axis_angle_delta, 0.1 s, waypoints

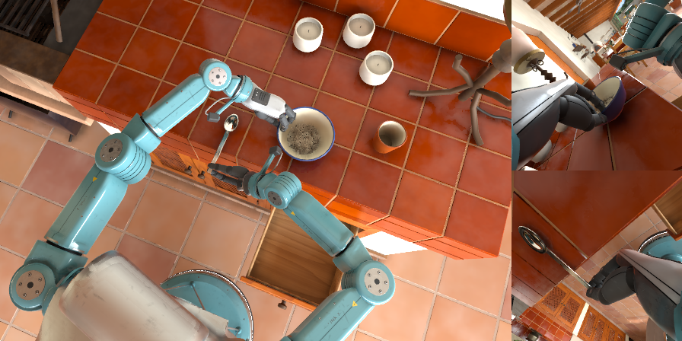R 512 54 881, -1 100 0, 0 0 -100, 0, tips 15 36 124, 20 50 125, 5 50 125. L 673 -72 935, 3 -37 -93, -8 92 -37, 0, tips 18 -42 124, 27 -55 124, 4 -56 125. Camera 305 -156 1857, 24 10 -97, 37 -93 -1

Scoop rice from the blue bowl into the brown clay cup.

right position: 0.0 0.0 0.0; thumb: 0.2 1.8 -0.6; index: 0.0 -1.1 -0.4; middle: 0.0 -0.6 -0.2
left position: -0.1 0.0 0.0; rotation: -0.24 -0.47 -0.85 0.1; thumb: 0.1 -3.0 -1.6; index: -0.7 1.8 -0.9; middle: 0.1 1.1 -0.5
